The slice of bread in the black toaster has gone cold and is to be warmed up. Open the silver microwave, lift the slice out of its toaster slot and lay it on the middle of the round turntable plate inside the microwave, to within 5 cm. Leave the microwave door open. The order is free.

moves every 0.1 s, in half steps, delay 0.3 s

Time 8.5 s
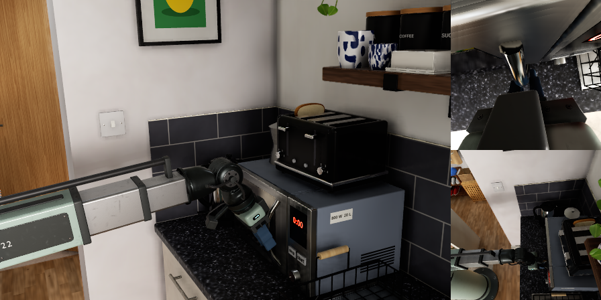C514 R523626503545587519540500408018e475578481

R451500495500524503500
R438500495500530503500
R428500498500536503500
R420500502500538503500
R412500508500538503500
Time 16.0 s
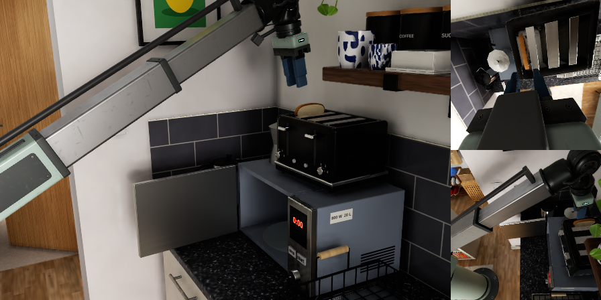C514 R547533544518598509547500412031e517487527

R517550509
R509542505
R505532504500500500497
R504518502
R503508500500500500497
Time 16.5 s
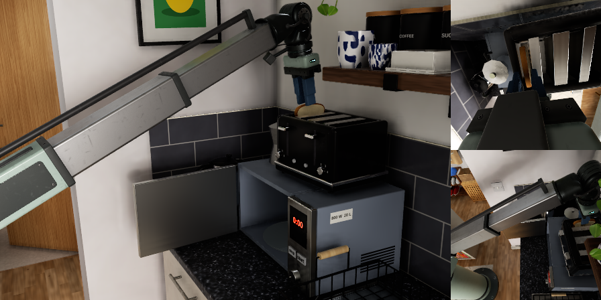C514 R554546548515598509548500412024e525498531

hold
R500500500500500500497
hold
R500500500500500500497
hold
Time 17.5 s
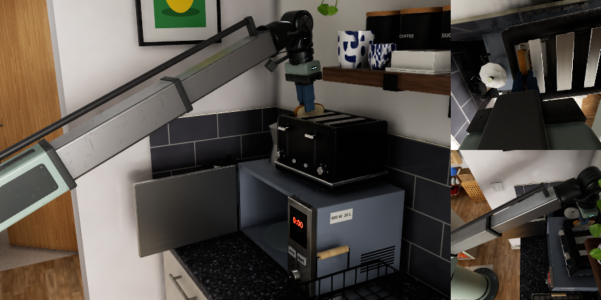C514 R554550548515598509548500412009e526503531

R500482500502500496500
R497464500502500493500
R495446496504500489500
R492432496507500487500
R483428491509500485500
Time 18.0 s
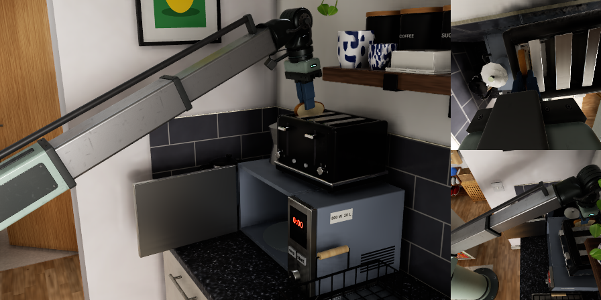C514 R554547548517598509548500412009e525501531

R475430487509500485500
R466438483507500487500
R464452480504500489500
R468466482502500493500
R477480487502500496500
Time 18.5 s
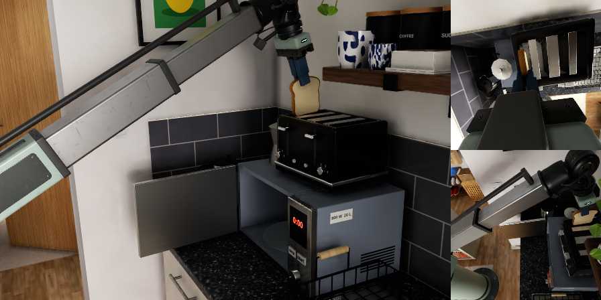C514 R550530546528595516548500412009e516488526

R488490494
hold
hold
hold
hold
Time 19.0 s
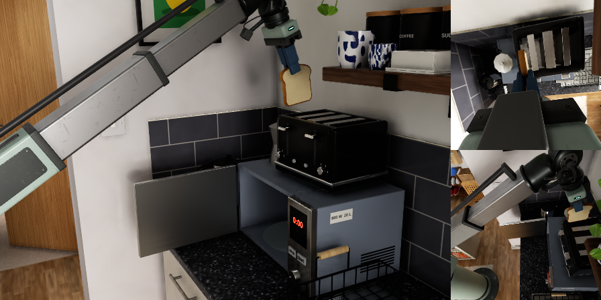C514 R544523542533593518548500412009e507482521

hold
hold
R479496493506504501500
R458494485511506501500
R435492475518510504500
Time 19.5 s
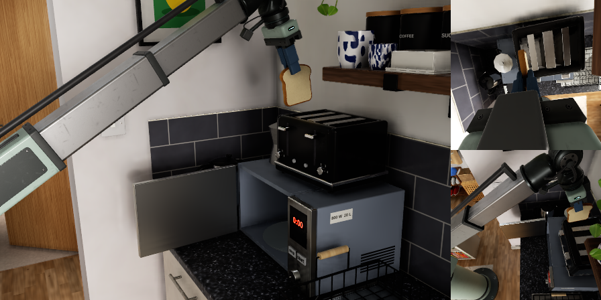C514 R544523542533593518548500412009e507482521

R421496467522512506497
R405502460526516508500
R404514458528518506500
R404530455531520507500
R412542455531520507500
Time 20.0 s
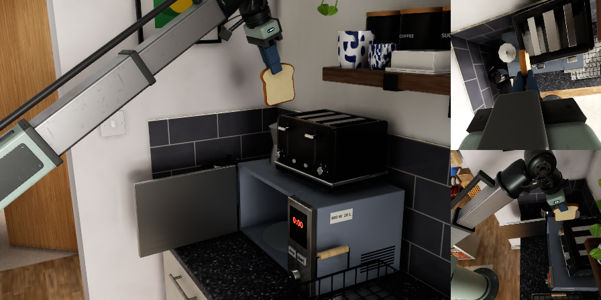C514 R529522536532591528541514410009e495483511

R418556457531520507500
R428568460531520507500
R436582464531520507496
R447588468529520505500
R459596471528520503500
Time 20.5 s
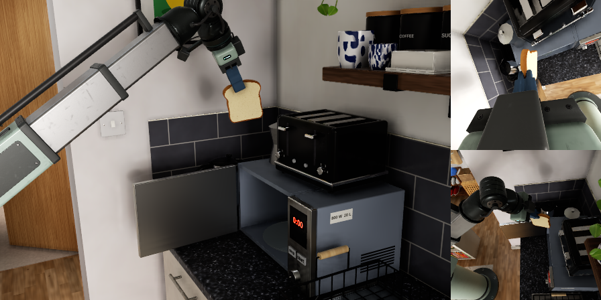C514 R506533525533582546522541411004e471496490

R468600475528520503509
R477604480528520503497
R488604484528520503500
R501606489528520503500
R509606493530520502509
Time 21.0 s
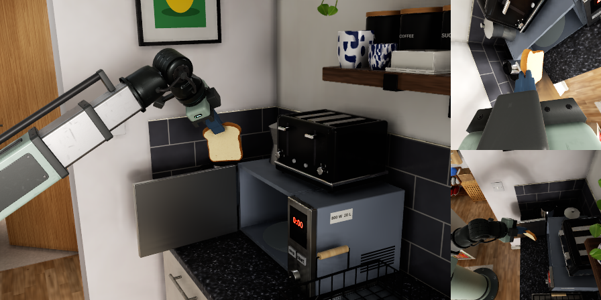C514 R494557517540570560505564423001e453526474

R523606497531520501509
R533600500530522499497
R546594504530522499500
R553584509530522497500
R565576515532522495500
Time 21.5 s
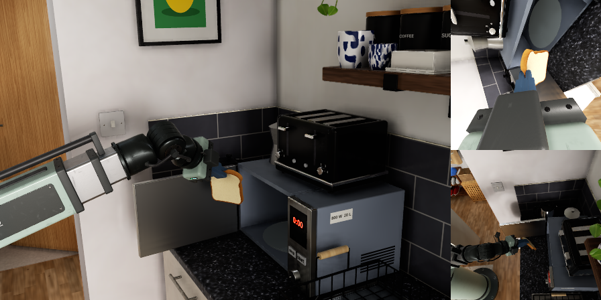C514 R497585515550553569490582444001e446558466

R572564520532520495500
R585556528532520493500
R590552534531518491509
R593542547524512492500
R590530560515508493500
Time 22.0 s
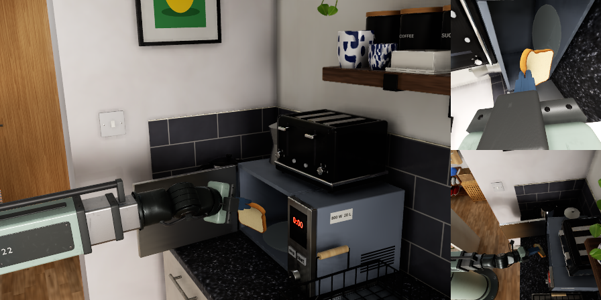C514 R511604518563533570485594470001e451586468

R585522570509504495500
R582520576505500496500
R582514576502500496509
R582510576
R568512564
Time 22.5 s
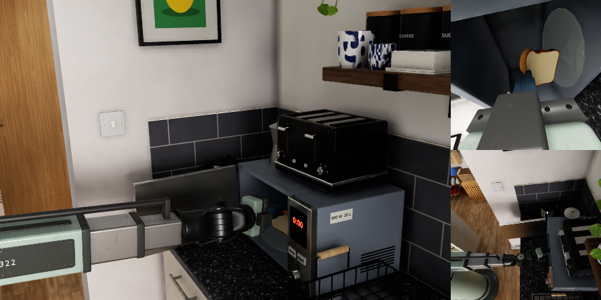C514 R536615534572515568489599490003e470604482

R550518547500498503500
R514524515493498511500
R483528485485500517500
R468528472482500519500
R472530474480500520500
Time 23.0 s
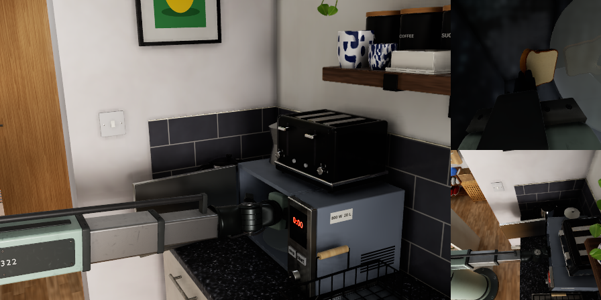C514 R553619550572515568489599490003e489608499

R477532477479500522500
R481536479478500524500
R485538484480502523500
R487536487482502519500
R491532492485500514509
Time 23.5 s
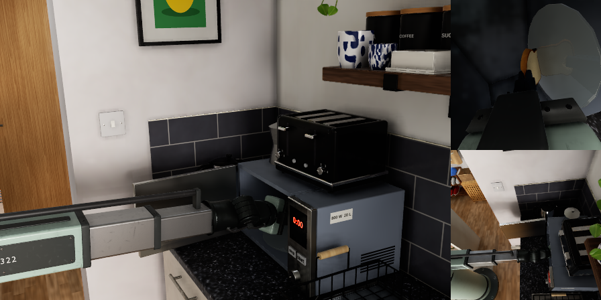C514 R547626544567536564474593475003e486604496

R495524494489500511500
R498514497493500508500
hold
hold
R500500500
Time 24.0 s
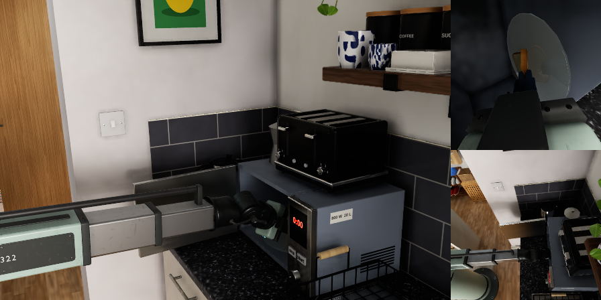C514 R544635541560557556459582461003e487601497

hold
hold
R500500500500500500525
hold
hold
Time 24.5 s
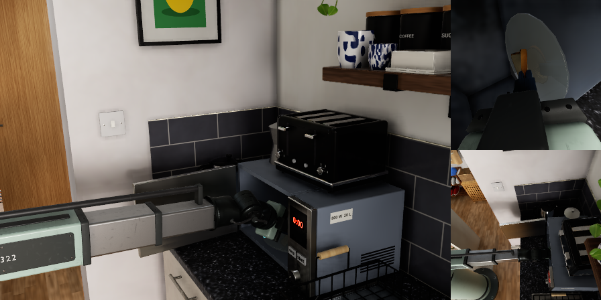C514 R544636541560557556458582461003e488601497

hold
hold
hold
hold
hold
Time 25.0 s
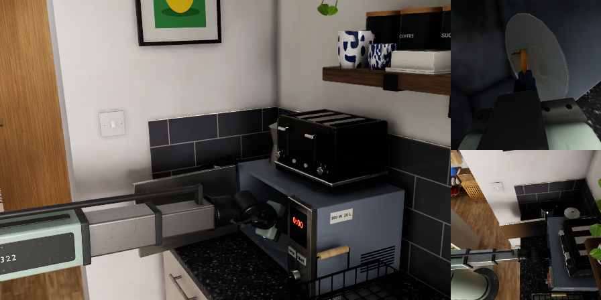C514 R544636541560557556458582461003e488601497

hold
hold
hold
R496486498504500495500
R494468495508500491500
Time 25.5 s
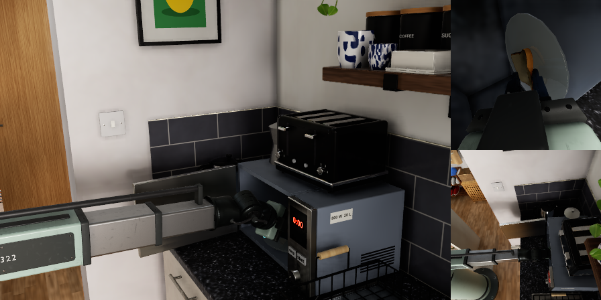C514 R544636541560557556458582461028e488601497

R487454490511500489500
R482448484513500487500
R463454465510500490500
R443466446504500495540
R427474433498500501540
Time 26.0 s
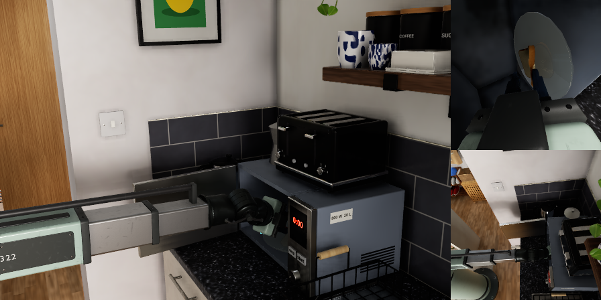C514 R542629540563550560464587466028e485599495

R421474427495500506540
R423472431492500509540
R434472438490500510540
R449478454492500509532
R465486469495500506500
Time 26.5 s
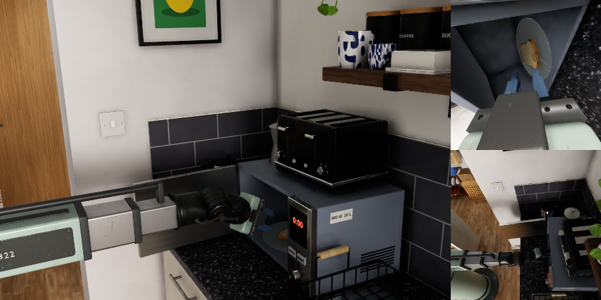C514 R526620524563549560464587466033e469593480

R481492482497500502500
hold
hold
hold
hold
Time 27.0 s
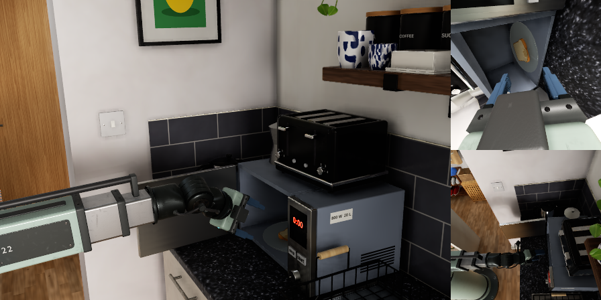C514 R515615514560556557460583462070e458585471

hold
hold
hold
hold
hold
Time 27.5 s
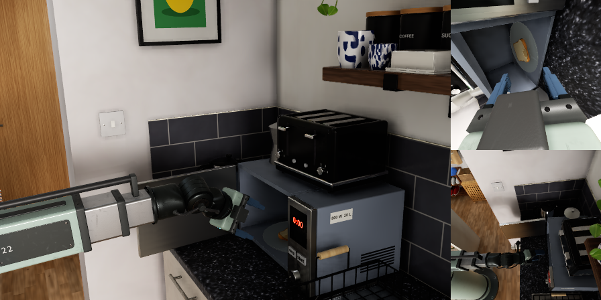C514 R515615514560556557460583462070e458585471

hold
hold
hold
hold
hold
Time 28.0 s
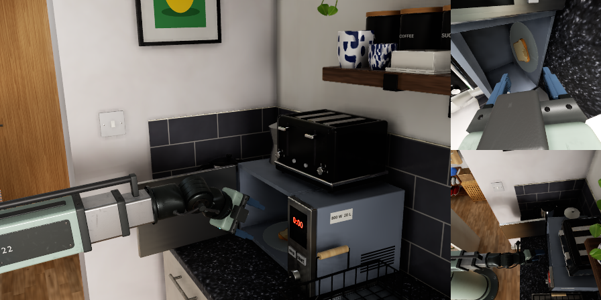C514 R515615514560556557460583462070e458585471

hold
hold
hold
hold
hold
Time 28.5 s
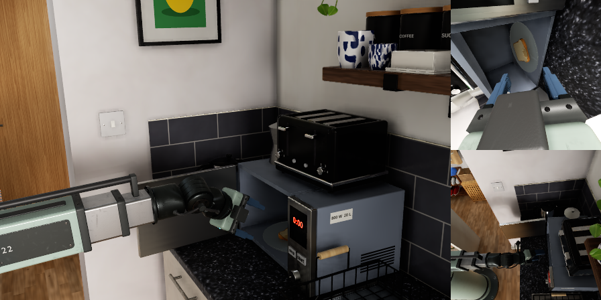C514 R515615514560556557460583462070e458585471

done
